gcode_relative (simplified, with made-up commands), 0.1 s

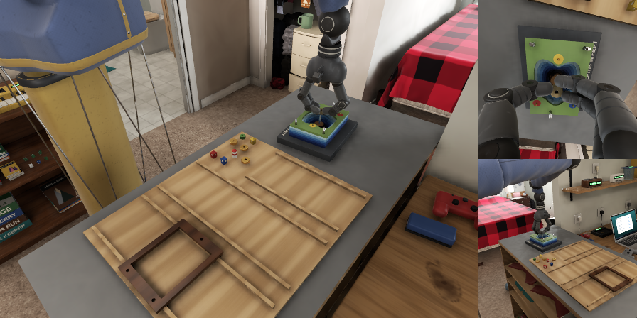R 815 112 952, -1 1 -100, -98 19 1, 7, tips 0 -19 159, 15 4 158, -15 18 161. Camera 953 -727 1438, -35 69 -63, 91 42 -4

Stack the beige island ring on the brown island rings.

G91 G1 X0.3 Y-0.2 Z-0.4 A0.0 B0.0 C0.0 S0.0
